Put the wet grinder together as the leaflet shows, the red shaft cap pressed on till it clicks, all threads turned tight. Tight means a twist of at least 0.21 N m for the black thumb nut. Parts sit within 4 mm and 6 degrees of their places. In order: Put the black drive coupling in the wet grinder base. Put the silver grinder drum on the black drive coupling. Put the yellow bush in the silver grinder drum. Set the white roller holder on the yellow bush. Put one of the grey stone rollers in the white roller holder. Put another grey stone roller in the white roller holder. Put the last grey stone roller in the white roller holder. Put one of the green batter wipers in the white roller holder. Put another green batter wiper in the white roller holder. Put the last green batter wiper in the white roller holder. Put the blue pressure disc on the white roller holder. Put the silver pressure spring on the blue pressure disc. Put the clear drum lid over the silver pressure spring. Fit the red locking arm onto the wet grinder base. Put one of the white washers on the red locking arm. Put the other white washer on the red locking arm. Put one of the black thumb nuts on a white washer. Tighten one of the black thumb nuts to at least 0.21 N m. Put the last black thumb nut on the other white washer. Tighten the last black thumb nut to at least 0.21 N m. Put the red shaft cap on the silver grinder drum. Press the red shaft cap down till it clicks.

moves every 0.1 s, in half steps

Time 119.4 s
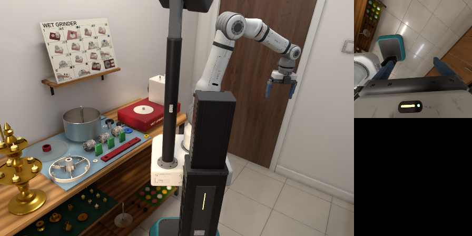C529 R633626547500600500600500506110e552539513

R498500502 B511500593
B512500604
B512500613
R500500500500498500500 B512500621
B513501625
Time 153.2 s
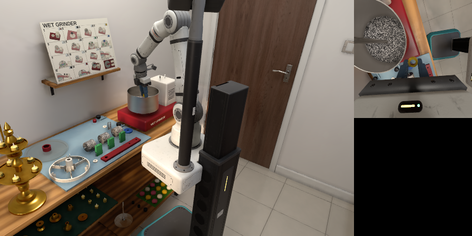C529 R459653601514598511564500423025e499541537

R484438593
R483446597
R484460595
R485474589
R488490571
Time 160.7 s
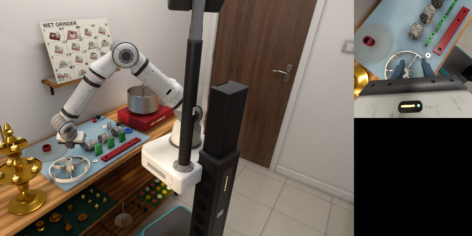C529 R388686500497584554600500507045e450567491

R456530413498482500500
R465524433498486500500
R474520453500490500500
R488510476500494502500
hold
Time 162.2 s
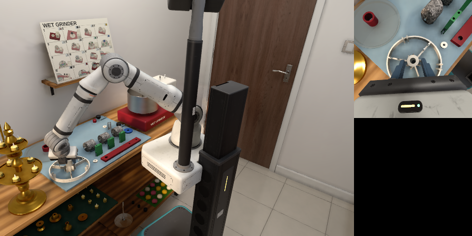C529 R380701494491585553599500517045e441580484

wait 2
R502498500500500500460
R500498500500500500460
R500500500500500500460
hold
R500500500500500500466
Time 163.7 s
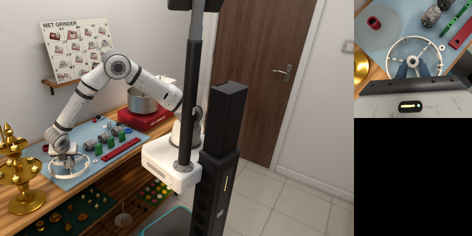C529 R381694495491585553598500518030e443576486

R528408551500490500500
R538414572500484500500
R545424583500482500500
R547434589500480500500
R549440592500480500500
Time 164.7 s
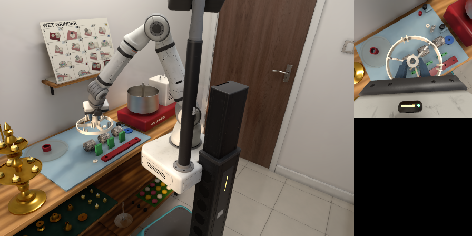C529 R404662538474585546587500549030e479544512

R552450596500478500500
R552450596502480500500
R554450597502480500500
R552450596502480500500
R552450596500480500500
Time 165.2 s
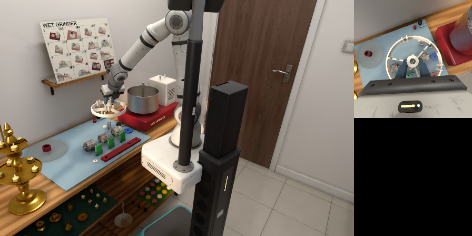C529 R417650563465585540576501565030e501538519

R549454592502480500500
R546456585502480500500
R545458581502482498500
R543460579502482498500
R543462579500482498500
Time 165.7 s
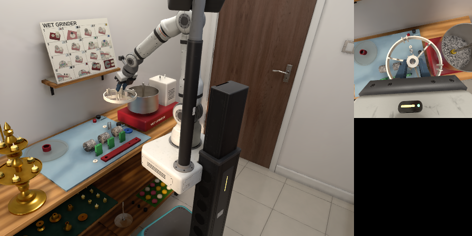C529 R428640584460585534565500576030e513536518

R546464583500482500500
R550462588500480500500
R553466594502478498500
R554468599502478498500
R555476603502478498500
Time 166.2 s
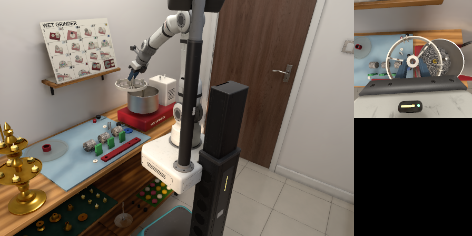C529 R441631607454585526551501586030e513537522

R557484603500478500500
R554494601500478500500
R549502594502480500500
R538506574502484498500
R530506552502490498500
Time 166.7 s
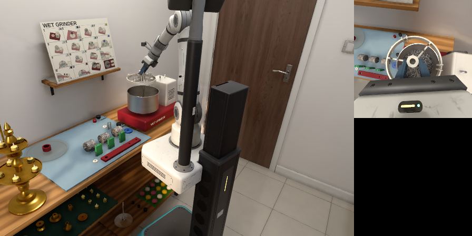C529 R452630629451585518536501593030e509540538

R516504527
R507502509500498500500
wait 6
R500498498
hold
hold
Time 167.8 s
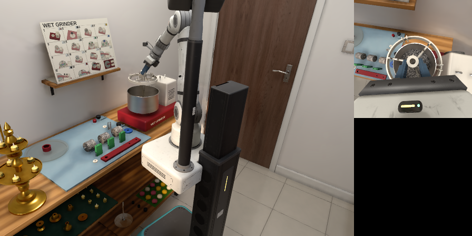C529 R454631631451585518534500594030e509540542

hold
R500512500
R502522500500502502500
R502526500
R502524500
R500528498
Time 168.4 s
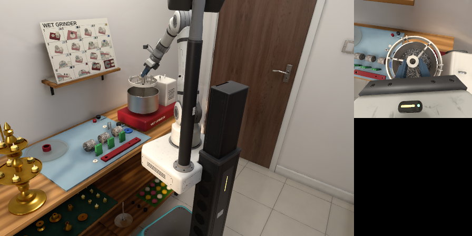C529 R454636631450585518535501594030e508541543

R500538500
R500554500
R500570500
R500580498
R500580500
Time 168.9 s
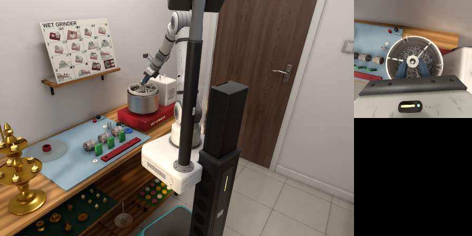C529 R454650631450585518535501594030e506544551

R500578500
R500574500
R500562498
R500548498
R500534498
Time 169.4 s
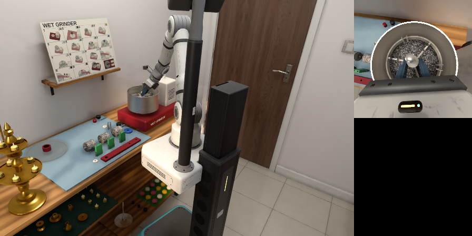C529 R454667631450585518535501594030e503549561

R500524500
R500512500
hold
hold
R500502500500500500510
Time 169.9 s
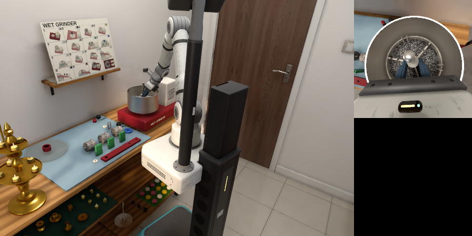C529 R454670631450585518535501594030e502550563

R500502500500500500509
hold
hold
hold
hold
hold
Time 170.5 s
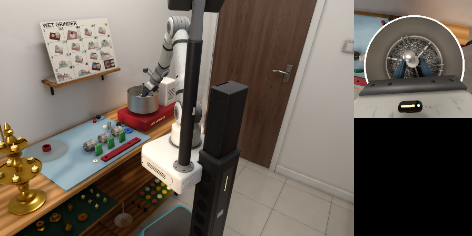C529 R454671631450585518535501594039e502550563

hold
R500474500
R500446500500500500503
R498420498500498500500
R492414497498494498506
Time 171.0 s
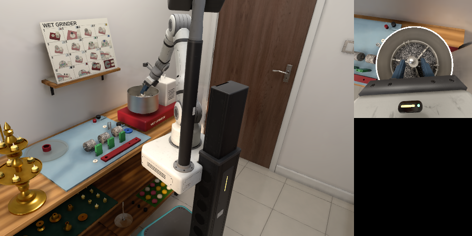C529 R454659631450585518534501594045e504547558

R475420494495484495500
R457436489493476493503
R445460478493468491500
R441480467494464489503
R443496454494462487500
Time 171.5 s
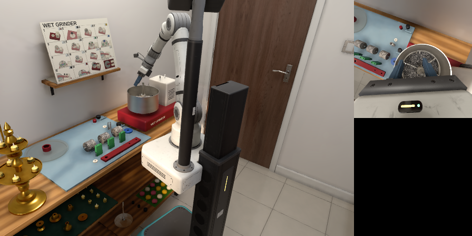C529 R442648626455589502511504599051e501545553

R446506446496462487504
R451514441498462486500
R454520437498462486504
R459530434498464486500
R465538435498464486504
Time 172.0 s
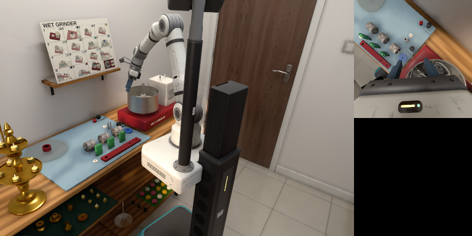C529 R431653610468594487479506598063e493547553

R470546438501462484500
R474552441501462484504
R478560441503464484500
R481566444505464485500
R485570447505462485500
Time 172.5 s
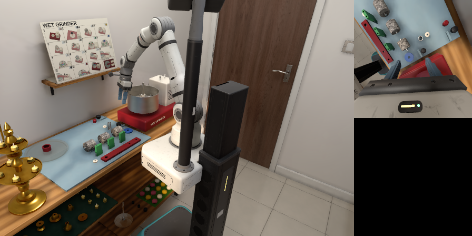C529 R425667596487598483450509586067e483551553

R486572451505462485500
R486574451507464485500
R486574453509464485500
R488574453511464486500
R487570459510464488500
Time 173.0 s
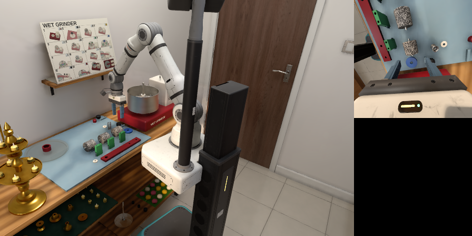C529 R422686584505599488426512566067e469558553

R490558466508472489500
R492542474505480493500
R498522487503490496500
R499508496
hold
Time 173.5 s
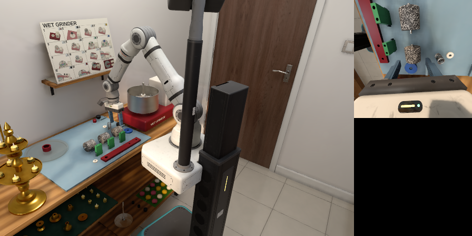C529 R420694580511599492419513557067e462562552

R500500500500500500500
hold
R502504500
R502516498
R504530499500502500500
R505538497
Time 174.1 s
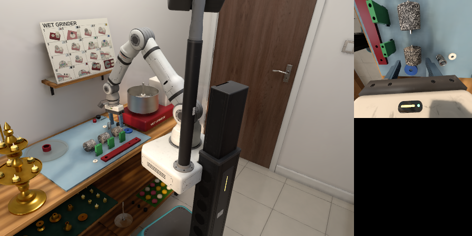C529 R421698579511599492419513557067e460564553

R505540497
R505542497
R504536499
R504530499
R502518498
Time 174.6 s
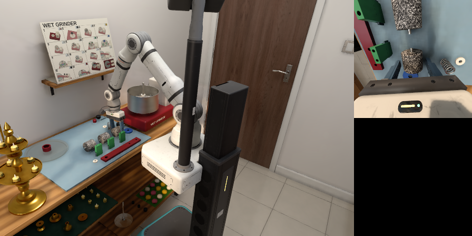C529 R422707579511599492419513557067e456569556

hold
R500502498
R500500500500500500460
R500500500500500500460
R500500500500500500460
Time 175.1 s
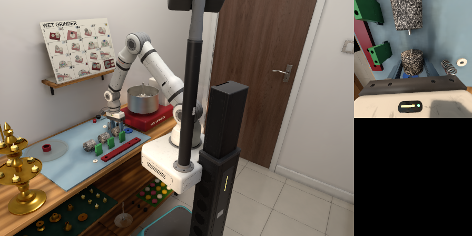C529 R422708579511599492419514557054e456570556

R500500500500500500460
R500498500500500500490
R500498500500500500490
R500498500500500500490
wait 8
R502472500
R502442502
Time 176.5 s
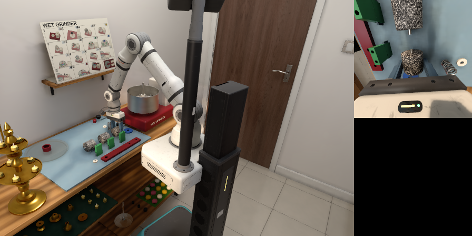C529 R422706579511599492419514557053e456569556

R508410510502500502500
R515394517
R524386526502500502500
R531388534502500502500
R536394541502500502500
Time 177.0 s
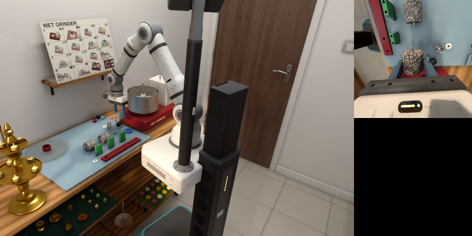C529 R426681584509599494419511558053e471555550

R539398545502500502500
R542400550502500502500
R545404555502500502500
R547408559502500502500
R548414563504500503500
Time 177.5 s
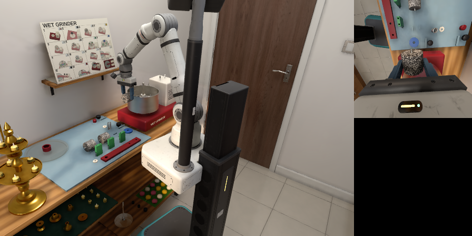C529 R437657597507600495419508558053e487546545

R553422570
R556428577502500502500
R556436585502500502500
R556444589504500503500
R557456591504498503500
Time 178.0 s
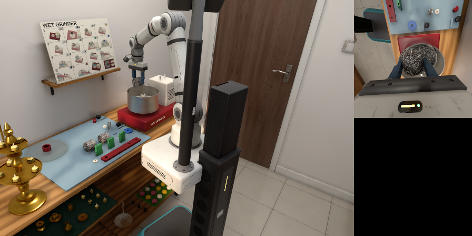C529 R450640616504600497419505558053e496544548

R555468595504498503500
R551488594502500502500
R542510588504500503500
R530544572504500503500
R517572554504500503500
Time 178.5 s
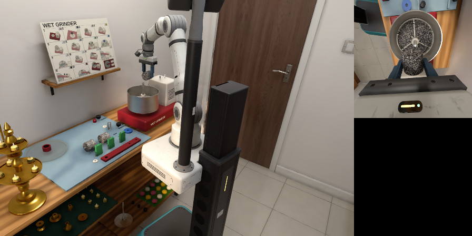C529 R462639639502600499418502557053e497549560

R505592531
R499598516502500502500
R499596504
R500588500
R500572498
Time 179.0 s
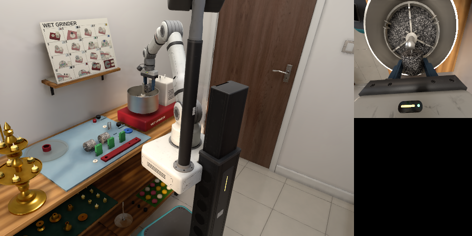C529 R463663643500600500418500557053e494557570

R498552498
R500526498
hold
hold
hold
R498508500
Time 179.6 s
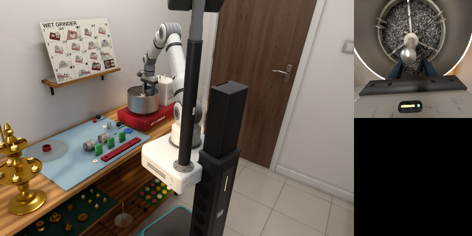C529 R462670643500600500418500557053e493559573

R498520500
R498526500
R500522500
R500520498
R500520498
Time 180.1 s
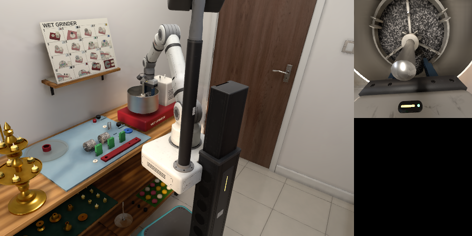C529 R462676643500600500418500557053e492561575

R500520500
R500518500
hold
R502502498
hold
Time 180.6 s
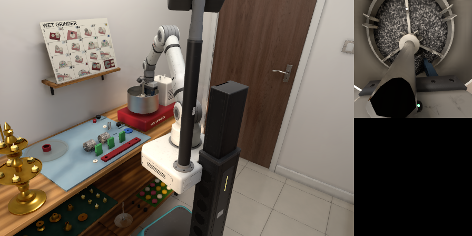C529 R462680643500600500418500557053e491563577

hold
hold
R500498500500500500510
R500498500500500500509
hold
hold
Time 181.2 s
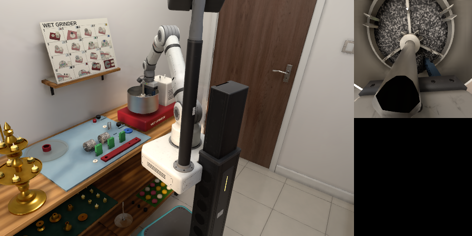C529 R462680643500600500418500557062e491563577

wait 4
R500502500
hold
hold
hold
R500474498
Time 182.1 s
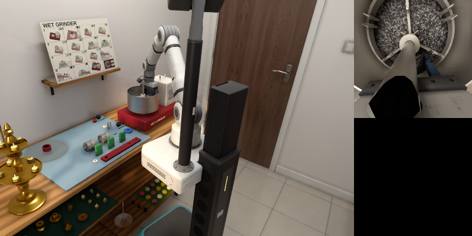C529 R462680643500600500418500557062e491563577

R500446498
R500420500
R500412500
R498410498
R495414491
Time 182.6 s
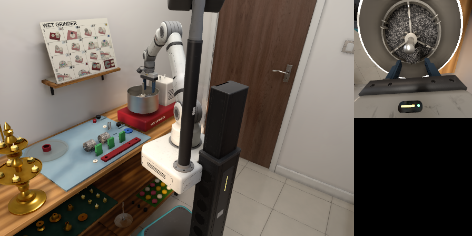C529 R462662643500600500418500557062e494556570

R484428477498500498500
R469448458
R453472433497500495500
R440486414497500495503
R433500407
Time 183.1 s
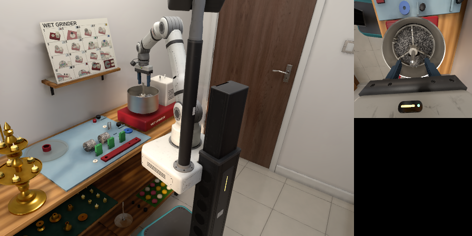C529 R453651630503600498418503557064e493550559

R431510407496498497500
R435518408
R435524408496500497500
R437534408
R440546412498500498500
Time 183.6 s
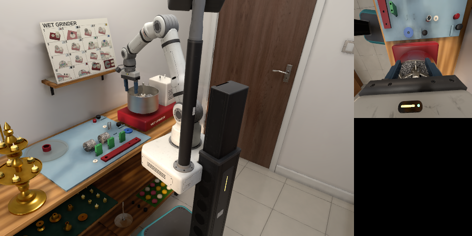C529 R437656607505600497418506557065e486548550

R442554415498500498503
R443558417496500497500
R445560417
R447562420496500497500
R447564420
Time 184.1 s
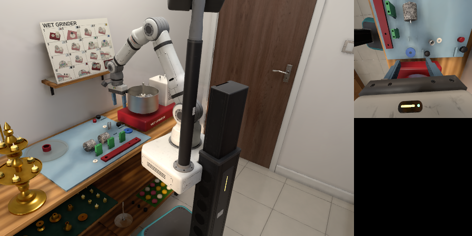C529 R423670586508600495418509557068e475552547

R445564419
R447564418498502498500
R449562420496502497500
R450562424
R455556433498500500500
